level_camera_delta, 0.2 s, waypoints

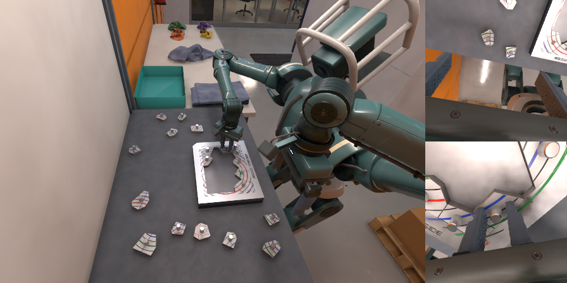R 99 643 669, 0 100 -1, -87 0 49, 26. L 183 369 273, 0 100 0, -13 0 99, 110. Base. Camera 693, 4 68 74, 100 -6 0

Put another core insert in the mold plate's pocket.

R500500500500500500500 L500500500 B499500500
